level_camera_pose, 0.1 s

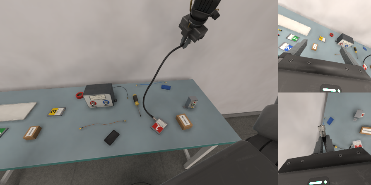R 230 194 571, 1 88 48, 52 40 -75, 11. L -591 272 126, -7 47 88, 97 -18 17, 110. Base. Head -22 43. Camera 618, 0 68 73, 100 0 0
R558548393501588548552540425011 L352568281493547588597482517110 B500500500 E500500

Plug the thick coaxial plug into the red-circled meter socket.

R549546389492587548570539440000
